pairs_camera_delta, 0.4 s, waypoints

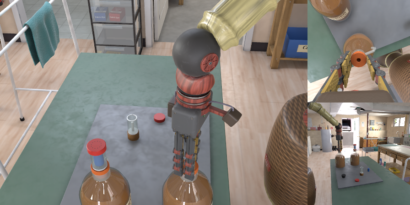R 79 133 737, 2 79 61, 46 -55 69, 39. Camera 799, -2 -79 -61

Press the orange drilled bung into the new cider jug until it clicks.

position x=-1 y=-2 z=-1 rotation rx=+0.3 ry=-0.2 rz=+0.3 grip=+15
